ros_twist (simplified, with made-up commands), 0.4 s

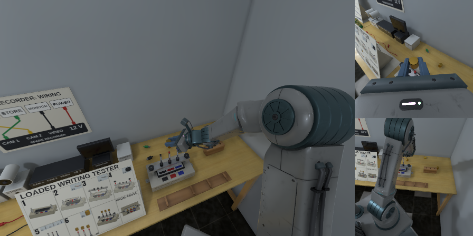R 428 399 1032, 3 84 -55, 100 -4 0, 24. Base. Camera 3 183 1570, 72 29 -63, 38 -93 0

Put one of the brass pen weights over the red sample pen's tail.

twist: {linear: {x: -0.005, y: 0.000, z: -0.102}, angular: {x: 0.00, y: 0.00, z: 0.00}}
gripper: {position: 0.014}
cmd_vel: {linear: {x: 0.000, y: 0.000}, angular: {z: 0.000}}
